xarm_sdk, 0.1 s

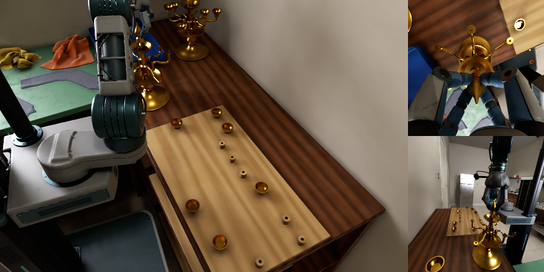R 363 402 307, -1 -1 -100, -91 -41 1, 24, tips 0 -21 156, 22 0 156, 0 22 157, -21 0 157. Base. Camera 223 -656 853, 24 65 -72, 94 -35 -1
arm.set_servo_cartesian([362.7, 401.8, 306.9, 179.4, -0.1, -65.6])
arm.set_gripper_position(130)
arm.move_thumb(0.0, -21.4, 155.6)
arm.move_index(22.1, 0.0, 156.0)
arm.move_middle(0.0, 22.1, 157.1)
arm.move_ring(-21.4, 0.0, 156.6)
base.move(0.0, 0.0, 0.0)

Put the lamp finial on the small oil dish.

arm.set_servo_cartesian([361.9, 402.7, 304.4, 179.2, 0.1, -65.6])
arm.set_gripper_position(51)
arm.move_thumb(0.0, 5.0, 139.4)
arm.move_index(-18.9, 1.0, 125.0)
arm.move_middle(-1.0, -21.9, 123.1)
arm.move_ring(21.5, 1.0, 123.6)
base.move(-0.1, 0.0, 0.0)
